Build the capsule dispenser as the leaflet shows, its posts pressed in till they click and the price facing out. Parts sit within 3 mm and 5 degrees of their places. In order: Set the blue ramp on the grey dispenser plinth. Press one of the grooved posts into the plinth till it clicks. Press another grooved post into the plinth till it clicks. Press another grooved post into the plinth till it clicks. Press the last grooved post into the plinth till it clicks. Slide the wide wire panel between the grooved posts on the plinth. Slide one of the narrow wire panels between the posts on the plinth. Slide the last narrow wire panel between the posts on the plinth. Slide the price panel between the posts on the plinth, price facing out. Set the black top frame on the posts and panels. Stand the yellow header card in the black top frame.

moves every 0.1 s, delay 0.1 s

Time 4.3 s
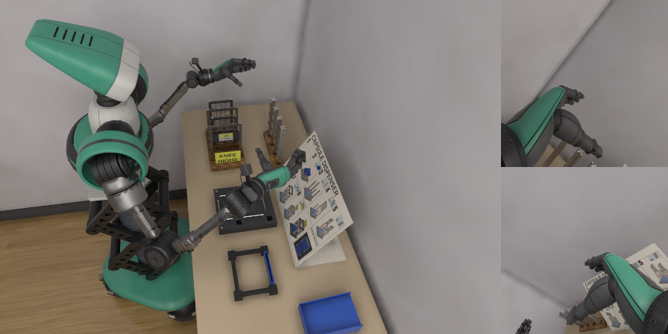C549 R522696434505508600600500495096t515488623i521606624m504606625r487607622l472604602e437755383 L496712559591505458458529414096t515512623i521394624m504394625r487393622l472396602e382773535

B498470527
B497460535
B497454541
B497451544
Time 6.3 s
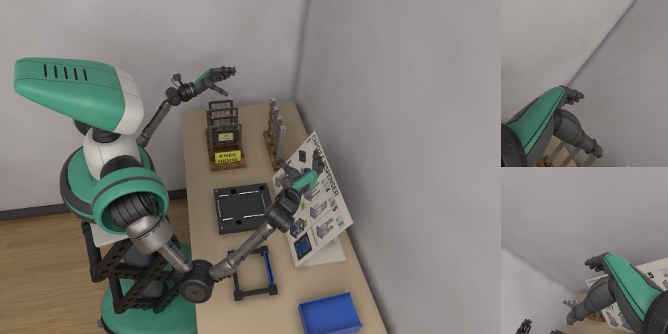C549 R536696429480508598598500520096t515488623i521606624m504606625r487607622l472604602e465755359 L480712544598505482481530406096t515512623i521394624m504394625r487393622l472396602e375773494

hold
Ri501500500r500495501
Rm501500500r500472499l501485506
Ri502500500m502500500r501440477l505454502
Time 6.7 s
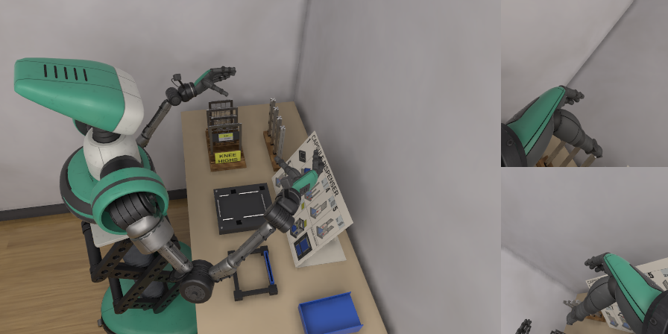C549 R536696429480508598598500520096t515488623i522605624m504606625r487596623l472601604e465755359 L480711543598505482481530406096t515512623i521394624m504394625r487393622l472396602e375773494

Rr502442452l507437477
Rr505468448l506454454
Rr502494469l504483458
Rr500500490l500500480
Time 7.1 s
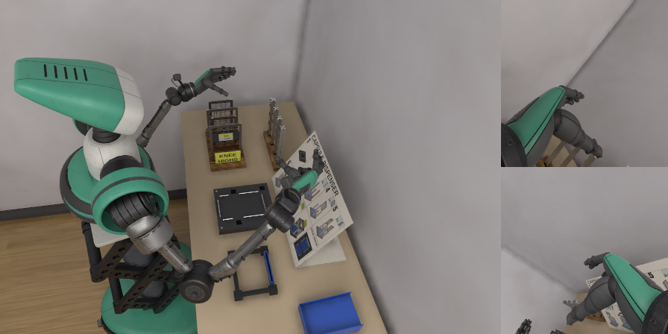C549 R536696429480508598598500520096t515488623i523606624m506606625r490540569l478537566e465755359 L480711543598505482481530406096t515512623i521394624m504394625r487393622l472396602e375773494

Rr500500498l500502495
R501501499499499499500t500504501i500493501m500496500r500500499l501501498
R503505496497498496500t500510501i500487501m500490500
R505510491495496493500t500511501i501486501m500488500r500500499
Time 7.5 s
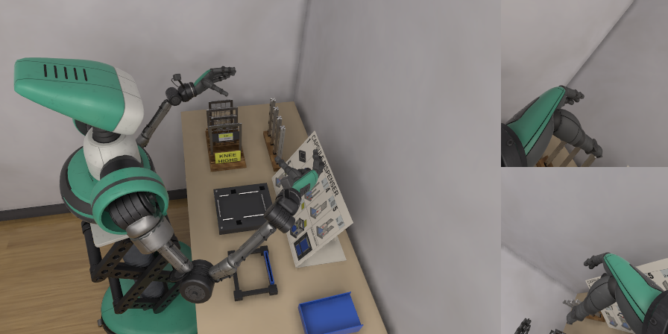C549 R536697429479510597598498521092t515492624i523598626m506602625r490540567l479539560e466754359 L480711544598505482481530406096t515512623i521394624m504394625r487393622l472396602e375773494

R507514486493494490500t500513500i501489500m500488500
R509517483491493488500t500512500i500489500m500488500
R510519483490492486500t500512500i500489500m500488500
R511520483490491486500t500513500i500489500m501488500
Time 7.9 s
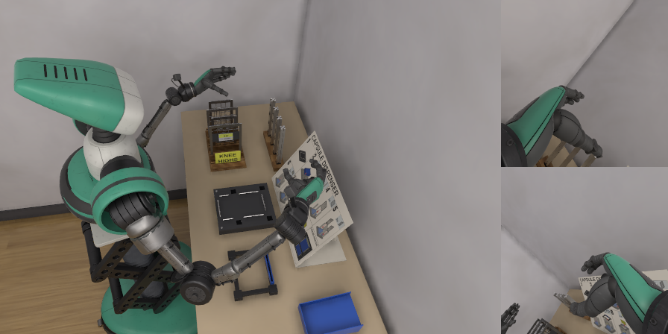C549 R539704422473525593594486531061t515508624i524582626m506586625r490540566l479539560e467752357 L480711543598505482481530406096t515512623i521394624m504394625r487393622l472396602e375773494

R510520483490491486500t500511500i500488500m501488500
R510519483490492486500t500510500i500488500m500488500
R510520483490492486500t500509500i500494500m500488500
R510520483489492485500t500509500i500495500m500495500
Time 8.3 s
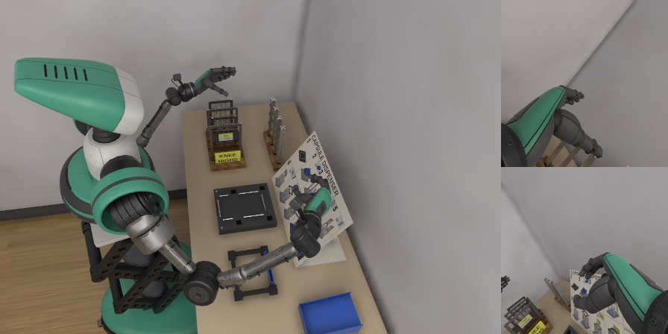C549 R544713415469543584585473545033t515521624i524569626m506570625r490540566l479539560e470748355 L480711543598505482481530406096t515512623i521394624m504394625r487393622l472396602e375773494

R509520482489492485500t500503500m500496500
R509519483490492486500t500503500
R509519483490492486500t500505499i499496499m500495499r500500499l500500499
R509519483489492486500t500502500i500500499m500499500r500501500
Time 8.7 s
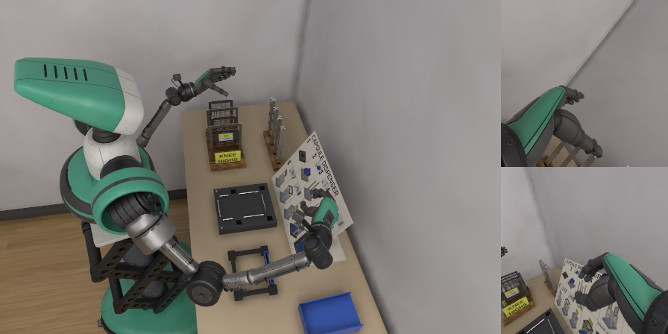C549 R548722407470561573572465559024t515527624i524565625m506566625r490540566l479539560e473744353 L480711543598505482481530406096t515512623i521394624m504394625r487393622l472396602e375773494

R509520483489492486500i500501500
R509520484490491486500m500502500
R509520483490491486500
R509520483490492485500
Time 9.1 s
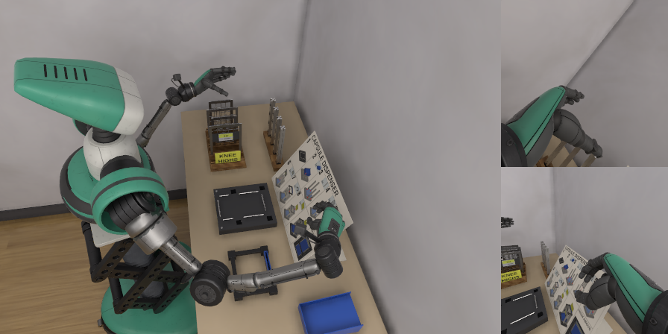C549 R552731399476577560556461573024t515527624i524567625m506566625r490541566l479539559e476739352 L480711543598505482481530406096t515512623i521394624m504394625r487393622l472396602e375773494

R509520483489492485500r500499500
R508520484489492486500
R508520484490492486500
R508521483490492486500
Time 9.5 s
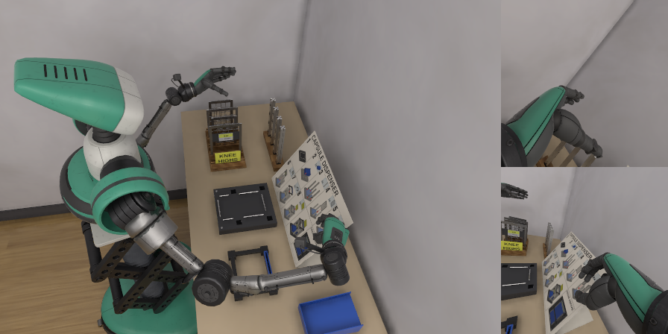C549 R555740392487588545540463584024t515527624i524567625m506567625r490540566l479539559e478736350 L480711543598505482481530406096t515512623i521394624m504394625r487393622l472396602e375773494

R508521483490492486500
R508521483490492486500
R508521483489492485500
R508521484489491485500
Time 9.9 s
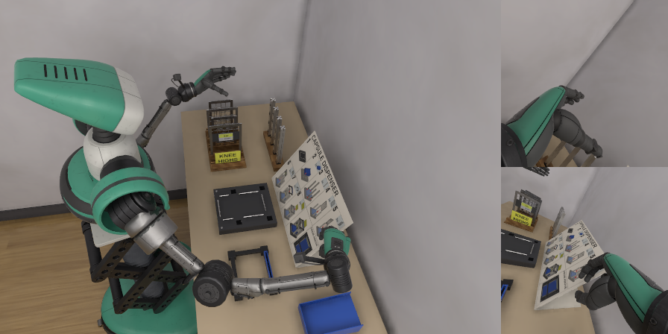C549 R559750384501595531522470593024t515527624i524567625m506567625r490540566l479539559e478734349 L480711543598505482481530406096t515512623i521394624m504394625r487393622l472396602e375773494

R508521484490491486500
R508521483490492486500
R508522483490492486500
R508522483489492486500
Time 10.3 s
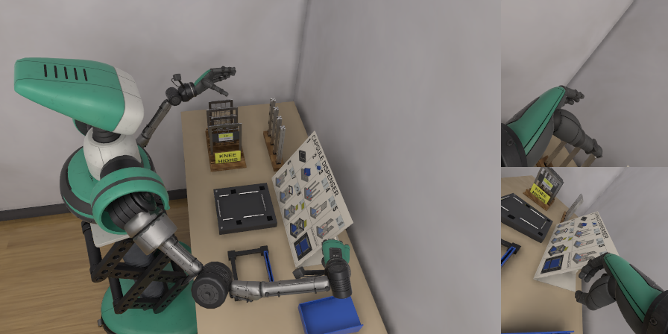C549 R563759377517597518505481598024t515527624i524567625m506567625r490540566l479539559e477734347 L480711543598505482481530406096t515512623i521394624m504394625r487393622l472396602e375773494

R508521483490492486500
R507521483490492486500
R507522483490492486500
R507524484490493487500
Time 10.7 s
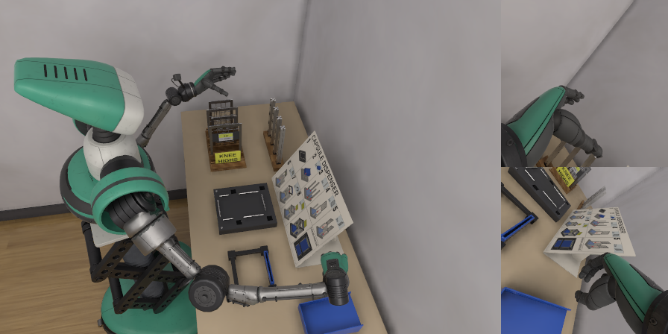C549 R567768369535593507491496600024t515527624i524567625m506567625r490540566l479539559e475735345 L480711543598505482481530406096t515512623i521394624m504394625r487393622l472396602e375773494

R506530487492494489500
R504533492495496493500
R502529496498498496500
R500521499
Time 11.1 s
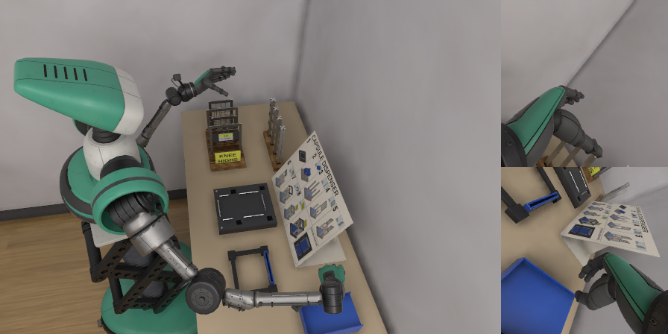C549 R569780365545589503485505599024t515527624i524567625m506567625r490540566l479539559e473738346 L480711543598505482481530406096t515512623i521394624m504394625r487393622l472396602e375773494

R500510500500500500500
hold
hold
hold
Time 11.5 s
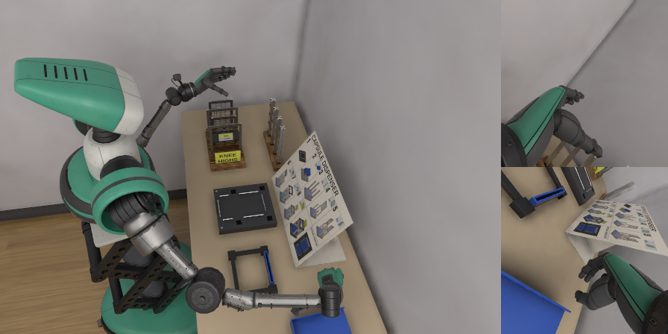C549 R569783365545589503485505599024t515527624i524567625m506567625r490540566l479539559e473739346 L480711543598505482481530406096t515512623i521394624m504394625r487393622l472396602e375773494

R495494493
R491488484
R487481476500499500500
R485481473
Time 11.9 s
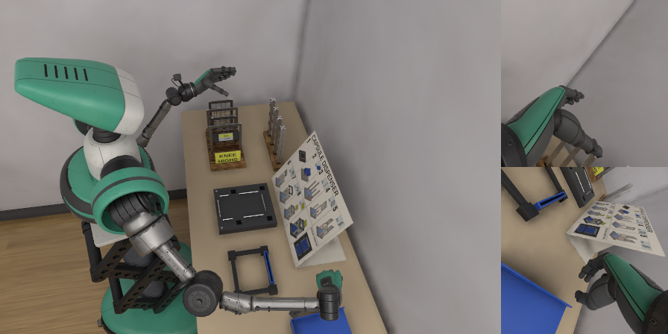C549 R566779359545589503484505599024t515527624i524567625m506567625r490540566l479539559e470738342 L480711543598505482481530406096t515512623i521394624m504394625r487393622l472396602e375773494

R487492477
R490507484
R495518492
R499519497
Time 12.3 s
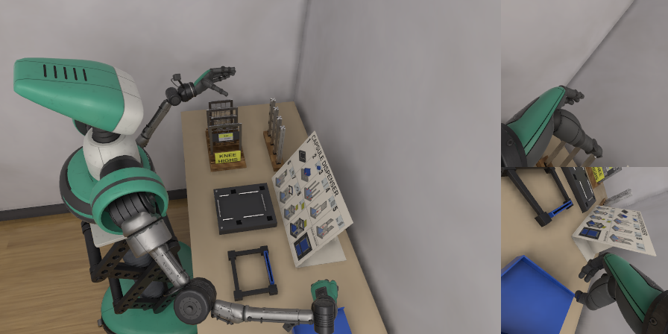C549 R562779352545589503484505599024t515527624i524567625m506567625r490540566l479539559e467738339 L480711543598505482481530406096t515512623i521394624m504394625r487393622l472396602e375773494

R500513500
hold
hold
hold
hold
